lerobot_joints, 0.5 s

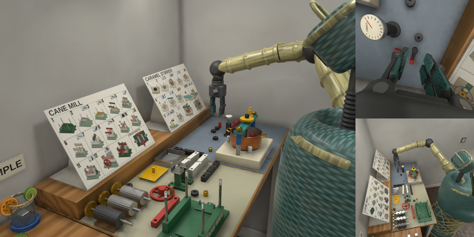R joints 127 31 38 76 -50 -73 89, 889 -306 110, -1 0 -100, 91 41 0, 38. Torso joints 513. Base. Camera -284 712 632, 79 -51 -34, -55 -83 -3
{"j1.pos": 127.0, "j2.pos": 30.7, "j3.pos": 38.0, "j4.pos": 75.6, "j5.pos": -50.1, "j6.pos": -73.0, "j7.pos": 89.4, "grip.pos": 34, "t1.pos": 513.0, "forward.pos": 0.0, "left.pos": 0.0, "turn_left.pos": 0.0}

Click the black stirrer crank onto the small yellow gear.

{"j1.pos": 124.9, "j2.pos": 30.9, "j3.pos": 37.4, "j4.pos": 76.8, "j5.pos": -51.4, "j6.pos": -69.6, "j7.pos": 91.0, "grip.pos": 34, "t1.pos": 513.6, "forward.pos": 0.0, "left.pos": 0.0, "turn_left.pos": 0.0}
